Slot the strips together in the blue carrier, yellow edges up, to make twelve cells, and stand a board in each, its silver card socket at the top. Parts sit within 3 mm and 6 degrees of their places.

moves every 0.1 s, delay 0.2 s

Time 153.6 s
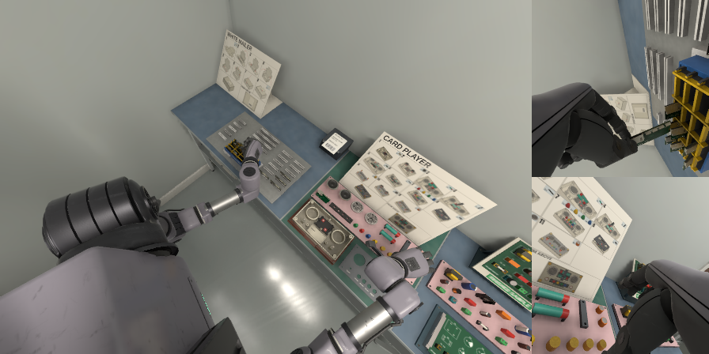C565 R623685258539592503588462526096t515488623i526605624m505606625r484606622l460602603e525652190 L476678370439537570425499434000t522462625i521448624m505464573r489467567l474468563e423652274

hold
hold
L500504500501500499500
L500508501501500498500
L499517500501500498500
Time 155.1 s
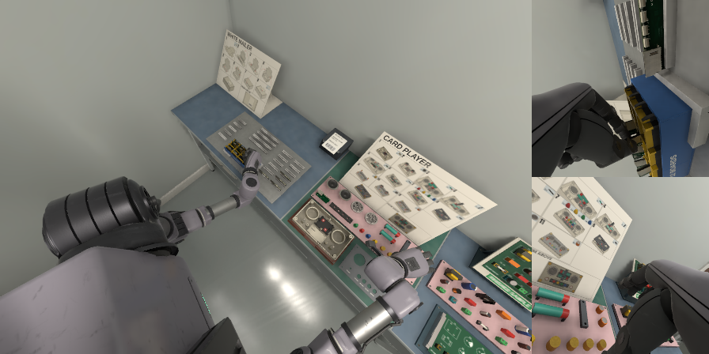C565 R623684258539592503588461526096t515488623i526605624m505606625r484606622l460602603e525652190 L476697371440537571424503435000t522462625i521448624m505464573r489467567l474468563e426653274

L500502500
L499502499501501498500
L498502498502501497500
Lt501499500i500501500
Lt501498500i500501499
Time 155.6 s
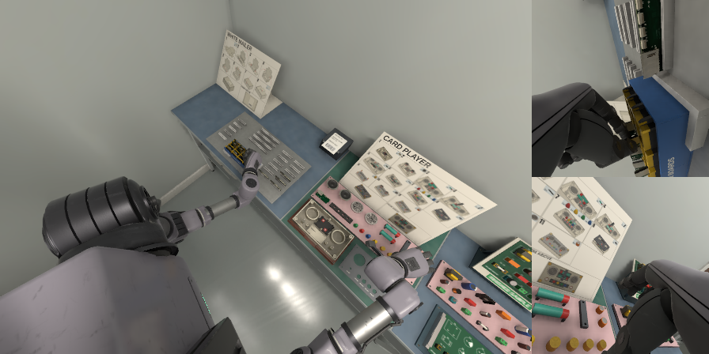C565 R623684258539592503588461526096t515488623i526605624m505606625r484606622l460602603e525652190 L476698370442537572424506436000t522462625i521448624m505464573r489467567l474468563e425653274

hold
L499501500t502495499i500502498
Lt502500499i500500499
Lt502503499i500500499
Lt501506499i500499500
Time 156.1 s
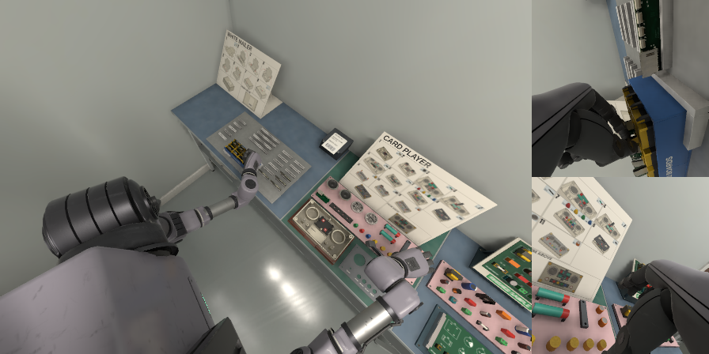C565 R623684258539592503588461526096t515488623i526605624m505606625r484606622l460602603e525652190 L476698370442537572424506436000t523463625i521446624m505464573r489467567l474468563e425653274

Lt499507499
Lt498505500i500498501
Lt498499501
Lt499496501
Lt500495500i500500501
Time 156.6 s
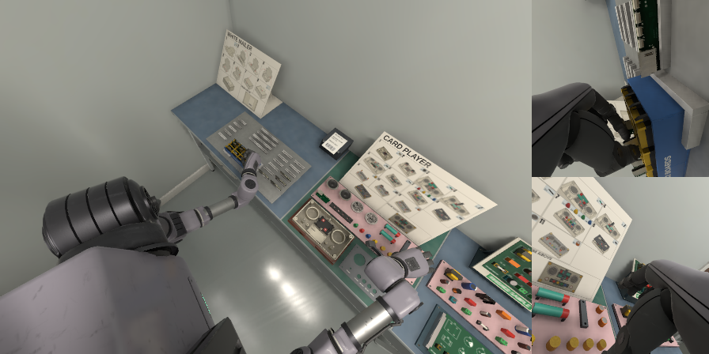C565 R623684258539592503588461526096t515488623i526605624m505606625r484606622l460602603e525652190 L476698370442537572424506436001t522470625i521445624m505464573r489467567l474468563e425653274

Lt501496500
hold
hold
hold
hold
